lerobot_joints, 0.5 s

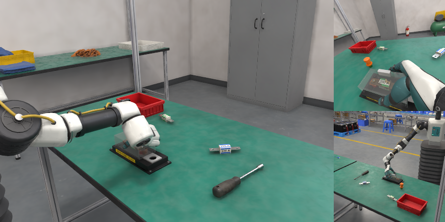R joints 6 39 75 88 -45 -1, 488 -382 60, 19 72 -67, 97 -25 0, 85, tips 15 -2 125, 21 96 127, 4 101 125, -12 102 122, -28 103 103. Torso joints 442. Base. Camera -220 -971 513, 79 51 -35, 53 -85 -4
{"j1.pos": 6.2, "j2.pos": 39.4, "j3.pos": 74.5, "j4.pos": 88.1, "j5.pos": -45.5, "j6.pos": -1.5, "grip.pos": 89, "thumb_x.pos": 14.9, "thumb_y.pos": -2.0, "thumb_z.pos": 124.6, "index_x.pos": 20.8, "index_y.pos": 95.8, "index_z.pos": 127.1, "middle_x.pos": 3.9, "middle_y.pos": 101.1, "middle_z.pos": 125.3, "ring_x.pos": -12.0, "ring_y.pos": 102.2, "ring_z.pos": 121.9, "little_x.pos": -27.9, "little_y.pos": 102.9, "little_z.pos": 103.0, "t1.pos": 442.2, "forward.pos": 0.0, "left.pos": 0.0, "turn_left.pos": 0.0}

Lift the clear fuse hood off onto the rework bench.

{"j1.pos": 5.9, "j2.pos": 39.4, "j3.pos": 74.9, "j4.pos": 87.9, "j5.pos": -45.3, "j6.pos": -1.1, "grip.pos": 79, "thumb_x.pos": 15.0, "thumb_y.pos": 6.7, "thumb_z.pos": 124.4, "index_x.pos": 20.8, "index_y.pos": 103.4, "index_z.pos": 125.2, "middle_x.pos": 3.9, "middle_y.pos": 91.2, "middle_z.pos": 125.3, "ring_x.pos": -12.8, "ring_y.pos": 94.3, "ring_z.pos": 121.8, "little_x.pos": -28.1, "little_y.pos": 103.5, "little_z.pos": 102.2, "t1.pos": 442.2, "forward.pos": 0.0, "left.pos": 0.0, "turn_left.pos": 0.0}
